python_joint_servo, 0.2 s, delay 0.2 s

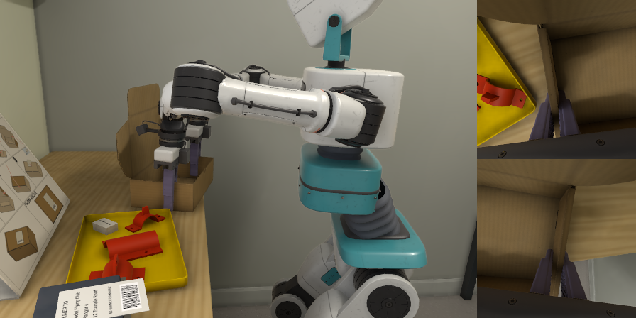R joints 97 35 -100 100 -91 87 -115, 473 -166 830, 6 -10 -99, 0 -100 10, 14. L joints 101 26 -108 96 -84 75 -111, 475 96 816, 5 0 -100, 0 -100 0, 9. Torso joints 269. Base. Camera 181 967 1201, 12 -95 -27, -99 -14 3
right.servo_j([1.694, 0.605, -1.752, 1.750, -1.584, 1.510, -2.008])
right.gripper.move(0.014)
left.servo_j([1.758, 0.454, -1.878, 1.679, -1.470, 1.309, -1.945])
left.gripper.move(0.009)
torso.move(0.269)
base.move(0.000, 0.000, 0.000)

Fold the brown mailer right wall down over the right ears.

right.servo_j([1.680, 0.520, -1.804, 1.709, -1.629, 1.555, -1.967])
right.gripper.move(0.013)
left.servo_j([1.753, 0.456, -1.878, 1.680, -1.472, 1.300, -1.952])
left.gripper.move(0.006)
torso.move(0.268)
